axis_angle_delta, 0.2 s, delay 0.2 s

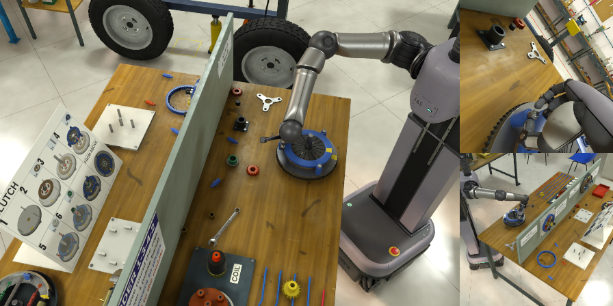R 471 -251 75, -3 -4 -100, -62 -78 4, 12, tips 14 22 90, 14 56 92, 5 37 62, -8 34 55. Base. Camera 1164 490 1244, -34 -53 -78, -84 54 0

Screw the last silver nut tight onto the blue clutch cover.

position: 0.1 -0.3 0.0; rotation: 0.00 0.00 1.00 59.1; gripper: 1.2; thumb: 0.0 0.0 0.0; index: 0.0 0.0 0.0; middle: 0.0 0.0 0.0; ring: 0.0 0.0 -0.1
base: 0.0 0.0 0.0
